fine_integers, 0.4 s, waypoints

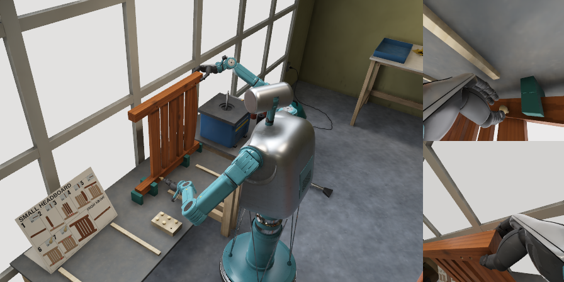R 642 -216 542, 0 94 -34, 100 0 0, 38, tips 16 18 125, 21 71 125, 5 71 125. L 572 169 72, 100 -4 0, 2 62 79, 25, tips 16 -26 124, 21 -67 125, 4 -67 125. Base. Camera -380 1364 1474, 40 -70 -59, -85 -53 6
64226,-21575,54221,-14610,-14606,-10209,3849,1565,1780,12466,2117,7108,12544,468,7149,12524,57152,16913,7221,7302,14330,6753,2539,1581,-2630,12390,2085,-6668,12531,425,-6670,12522,0,0,0

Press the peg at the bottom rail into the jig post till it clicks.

64245,-21565,54163,-14612,-14607,-10206,2360,1845,5578,11171,2020,4618,11737,484,5563,11940,57260,16966,7212,7304,14322,6755,1821,1480,-3031,12390,2100,-6164,12530,430,-6173,12524,1,19,0
